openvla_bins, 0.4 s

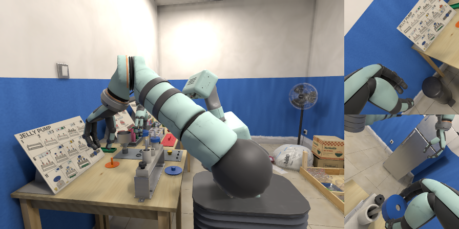R -127 73 778, 1 98 18, -18 18 -97, 43, tips 13 11 104, 18 67 106, 3 66 105. L -179 78 466, 2 98 18, 97 3 -24, 20, tips 12 -23 104, 17 -56 106, 3 -55 105. Base. Camera 467, -2 -98 -18

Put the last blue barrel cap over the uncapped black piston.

136 138 127 128 123 127 91 128 128 128 128 128 128 128 128 128 128 128 128 128 128 128 62 128 128 128 128 128 128 128 128 128 128 128 128
